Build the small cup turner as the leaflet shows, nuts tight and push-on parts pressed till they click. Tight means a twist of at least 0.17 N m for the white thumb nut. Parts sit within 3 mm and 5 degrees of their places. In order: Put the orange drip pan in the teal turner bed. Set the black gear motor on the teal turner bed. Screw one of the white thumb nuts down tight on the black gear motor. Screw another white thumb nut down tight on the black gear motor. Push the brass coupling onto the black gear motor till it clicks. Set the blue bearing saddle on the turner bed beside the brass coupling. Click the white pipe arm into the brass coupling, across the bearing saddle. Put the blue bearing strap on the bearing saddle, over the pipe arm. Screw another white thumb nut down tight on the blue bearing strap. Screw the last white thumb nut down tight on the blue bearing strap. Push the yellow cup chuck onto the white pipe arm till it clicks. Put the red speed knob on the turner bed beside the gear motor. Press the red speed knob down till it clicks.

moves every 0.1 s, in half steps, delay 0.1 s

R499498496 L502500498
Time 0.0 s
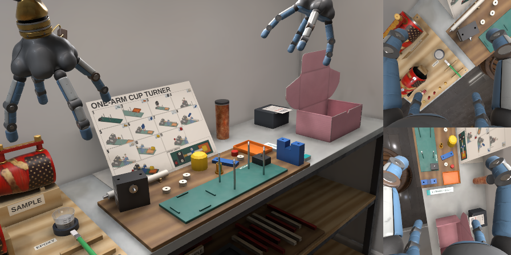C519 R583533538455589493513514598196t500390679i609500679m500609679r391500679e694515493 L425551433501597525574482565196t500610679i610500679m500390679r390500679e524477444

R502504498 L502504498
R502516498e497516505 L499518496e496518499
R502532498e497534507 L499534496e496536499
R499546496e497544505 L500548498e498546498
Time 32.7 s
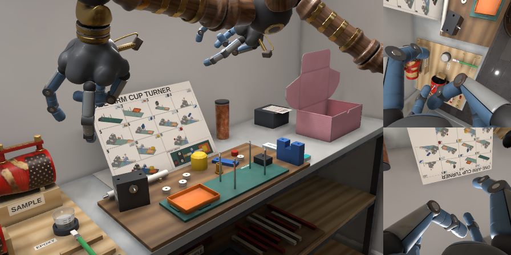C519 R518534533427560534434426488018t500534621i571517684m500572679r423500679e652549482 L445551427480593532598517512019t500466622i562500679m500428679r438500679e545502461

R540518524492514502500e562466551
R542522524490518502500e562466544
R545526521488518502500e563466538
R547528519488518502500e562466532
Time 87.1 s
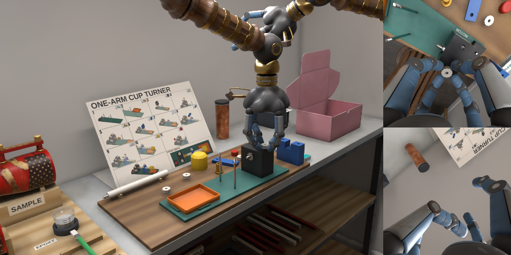C519 R548532557433558547453418533018t500534621i571516684m500572679r423500679e696515511 L550598493499600500442500581030t500525679i525500678m500475679r475500678e475478440

L501500496500400500500m500499500e497546474
L499500496500400502500r499500500
L500500498500398502500
L500498498502396500500e502550469
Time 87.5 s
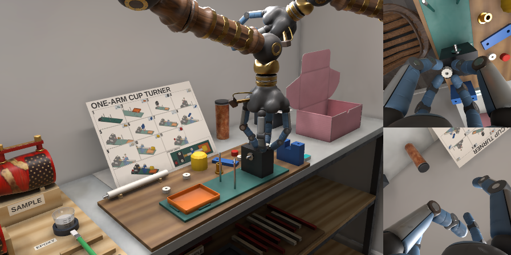C519 R548533557433558547453418533019t500534622i571516684m500572679r423500679e696515512 L550598493499600500402499519033t500526679i526500679m500474679r474500678e474489433

L499498496502396500500
L499498496500396502500
L501500496500396502500e514556469
L500500498502396500500
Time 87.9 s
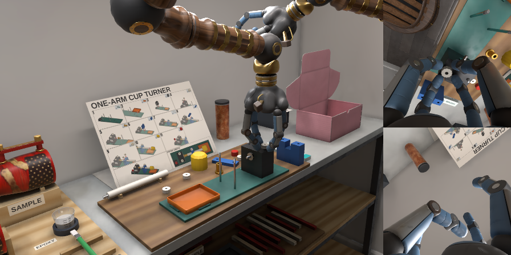C519 R548532557433558547453418533018t500534621i571516684m500572679r423500679e696515512 L550598493499600499412499452033t500526679i526500679m500474679r474500678e474498427

L500500498502396500500e517556466
L500500498500394502500
L502498498500392502500e528558466
L501498496502398500500
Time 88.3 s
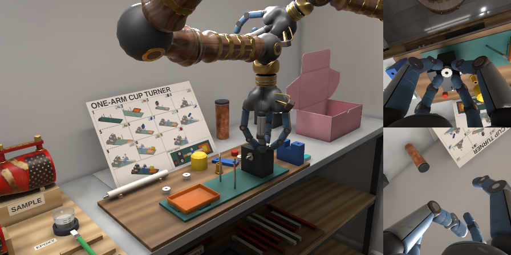C519 R548533557433558547453418533019t500534622i571516684m500572679r423500679e696515512 L550598493499600499473499404033t500526679i526500679m500474679r474500678e478511420

L499500496502408502500e526546470
L500500498502412502500e523532483
L500498498502406502500
L502498498500396500500e541552469
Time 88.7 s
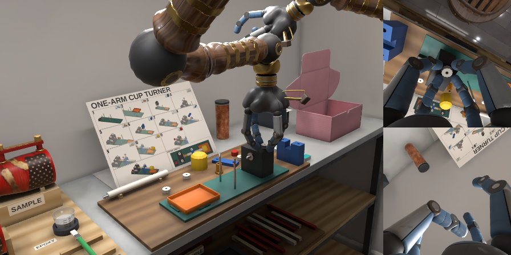C519 R548532557433558547453418533018t500534621i571516684m500572679r423500679e696515512 L550598493499600500545500410033t500526679i526500679m500474679r474500678e484521413

L501500496500392500500
L500500498502392502500e555554468
L501500496502390502500
L499498496502390502500e563548471
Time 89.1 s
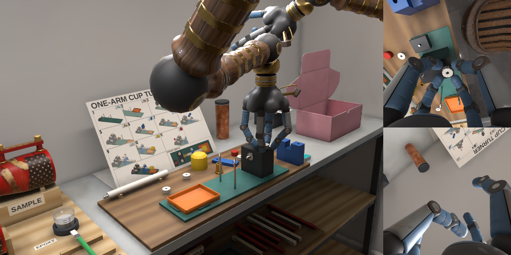C519 R548533557433558547453418533018t500534621i571516684m500572679r423500679e696515512 L550598493500600500598500480033t500526679i526500679m500474679r474500678e498536403

L502500498500392502500
L502500498500400502500e561534481
L501500496502436502500
L500498498502478502500
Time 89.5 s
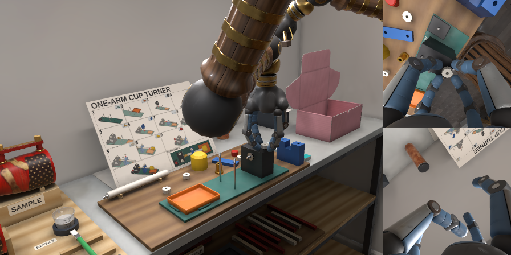C519 R548532557433558547453418533018t500534622i571516684m500572679r423500679e695515512 L550598493500600499588500548033t500526679i526500679m500474679r474500678e508543399

hold
hold
L502500498500506500500t500497500i497500500m500503500r502500500
L502498498500512500500t500495500i495500500m500505500r504500500
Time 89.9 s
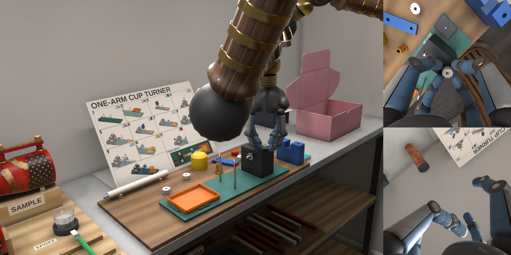C519 R548533557433558547453418533018t500534621i571516684m500572679r423500679e695515512 L550598493499600500583501556033t500526679i526500679m500474679r474500678e510544398

L500498498500516500500t500495500i495500500m500505500
L499498496500524500500r504500500
L499500496500556500500t500496498i494500497m500505497r505500498e461476516
L500498498500590500500t500492495i488500493m500512493r512500494
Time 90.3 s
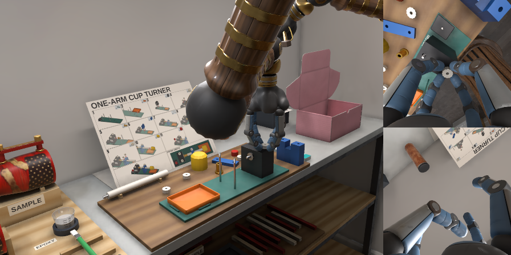C519 R548533557433558547453418533019t500534622i571516684m500572679r423500679e695515512 L550598493499600500591501541023t500521679i521500679m500478679r478500679e506541400

L498498498500604500500t500489494i484500491m501517491r516499491e431452533
L498498498500608498500i485501492
L498496498498608498500t500487494i483501491m502519490r518498490e438444537
L500496498498608498500t500487492i482501490r519498489
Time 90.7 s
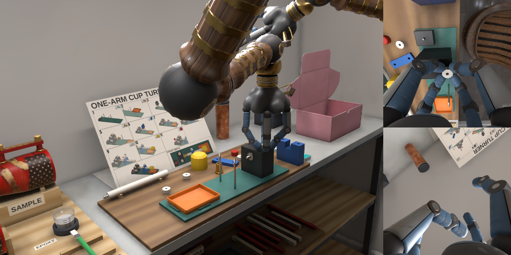C519 R548533557433558547453418533018t500534621i571516684m500572679r423500679e695515512 L550598493499600500594501465019t500520678i518499677m498481677r480501677e492531407

L498496498500608498500t500487493i483501490r518498490e447438542
L497496496500608498500t500488493i485502491m503516491r516497491
L498496498500608500500e458434543
L498496498498606500500t500489494i486502492m503515492r515497492
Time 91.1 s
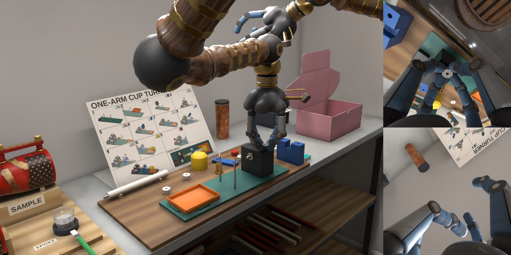C519 R548533557433558547453418533018t500534622i571516684m500572679r423500679e696515511 L550598493499600500539500408019t500519678i519500677m499481678r480501677e482518415

L498496498498606498500e468434543
L498496498500608498500
L498496498500608500500
L498496498500608500500m501515492r514498492e485436544
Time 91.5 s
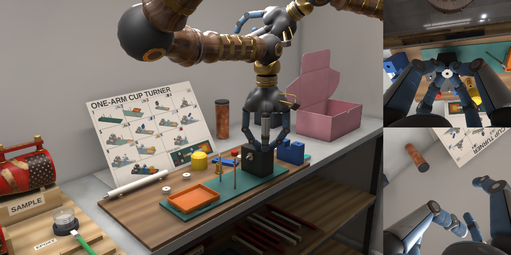C519 R548533557433558547453418533018t500534621i571516684m500572679r423500679e696515511 L550598493499600500460500408019t500519678i519500678m500481678r480501677e476505423

L498496500498606500500
L498496500498604500500
L498496498500602500500r513498493e496444538
L500496498500602498500
